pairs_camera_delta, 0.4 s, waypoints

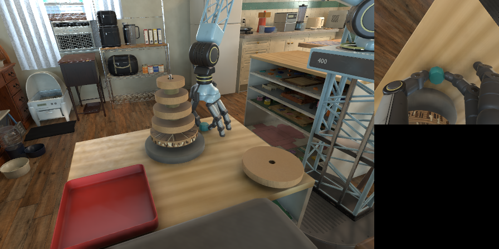R 72 -3 871, 4 89 46, 84 22 -50, 32, tips 0 -29 175, 30 94 176, 0 26 177, -30 94 176. Base. Camera 431, -3 -89 -46

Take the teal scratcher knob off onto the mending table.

position x=+0 y=+3 z=+1 grip=-15 thumb thumb_x=+0 thumb_y=+25 thumb_z=-9 index index_x=+0 index_y=+0 index_z=+0 middle middle_x=+0 middle_y=-41 middle_z=-19 ring ring_x=+0 ring_y=+0 ring_z=+0 | base forward=+0 left=+0 turn_left=+0.0
